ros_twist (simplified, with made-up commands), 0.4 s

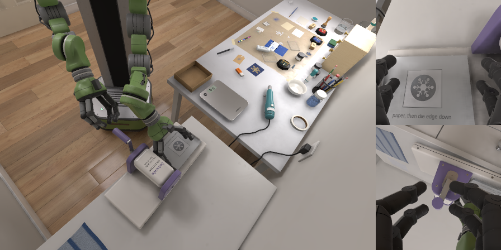R 664 129 172, 70 42 -58, -70 57 -44, 30, tips 18 -23 147, 18 23 147, -18 23 147, -18 -23 147. L 721 377 81, 40 60 -69, 77 -64 -10, 115, tips 18 66 146, 18 -65 147, -18 -66 147, -18 65 146. Camera 1012 312 771, -50 14 -86, 4 99 14

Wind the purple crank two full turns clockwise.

right_twist: {linear: {x: 0.000, y: 0.000, z: 0.000}, angular: {x: 0.00, y: 0.00, z: 0.00}}
right_gripper: {position: 0.030}
right_thumb: {thumb_x: 0.000, thumb_y: 0.000, thumb_z: 0.000}
right_index: {index_x: 0.000, index_y: 0.000, index_z: 0.000}
right_middle: {middle_x: 0.000, middle_y: 0.000, middle_z: 0.000}
right_ring: {ring_x: 0.000, ring_y: 0.000, ring_z: 0.000}
left_twist: {linear: {x: -0.003, y: -0.021, z: 0.168}, angular: {x: -0.53, y: 0.04, z: -0.05}}
left_gripper: {position: 0.115}
left_thumb: {thumb_x: 0.000, thumb_y: 0.000, thumb_z: 0.000}
left_index: {index_x: 0.000, index_y: 0.000, index_z: 0.000}
left_middle: {middle_x: 0.000, middle_y: 0.000, middle_z: 0.000}
left_ring: {ring_x: 0.000, ring_y: 0.000, ring_z: 0.000}
